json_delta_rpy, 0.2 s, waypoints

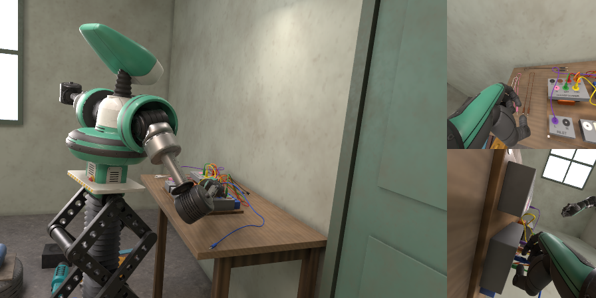R 486 -65 80, 91 18 -38, -18 98 6, 10, tips 17 29 106, 18 65 108, 6 44 73, -10 41 64, -22 39 57. L 429 355 273, 7 -29 -95, -97 -25 0, 10, tips 17 -29 106, 18 -65 108, 7 -43 74, -10 -40 66, -21 -39 60. Base. Camera -547 -1259 545, 64 75 -16, 77 -64 9

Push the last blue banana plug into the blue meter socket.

{"right": {"position": {"x": -27.8, "y": -17.9, "z": 10.4}, "rotation": {"roll": -1.4, "pitch": 4.7, "yaw": 0.4}, "grip": 0.10, "thumb": {"thumb_x": 0.1, "thumb_y": 0.1, "thumb_z": 0.0}, "index": {"index_x": -0.6, "index_y": 0.1, "index_z": -0.6}, "middle": {"middle_x": 0.0, "middle_y": -0.1, "middle_z": 0.2}, "ring": {"ring_x": 0.0, "ring_y": -0.2, "ring_z": 1.6}, "little": {"little_x": 0.9, "little_y": 0.4, "little_z": 1.5}}, "left": {"position": {"x": -0.3, "y": 0.0, "z": 0.1}, "thumb": {"thumb_x": -0.5, "thumb_y": 0.7, "thumb_z": 0.3}, "index": {"index_x": -0.3, "index_y": -0.4, "index_z": 0.0}, "middle": {"middle_x": 0.0, "middle_y": 0.0, "middle_z": -0.5}, "ring": {"ring_x": 0.0, "ring_y": 0.1, "ring_z": 0.0}, "little": {"little_x": 0.1, "little_y": 0.0, "little_z": -0.5}}, "base": {"forward": -0.1, "left": -0.1, "turn_left": 0.0}}
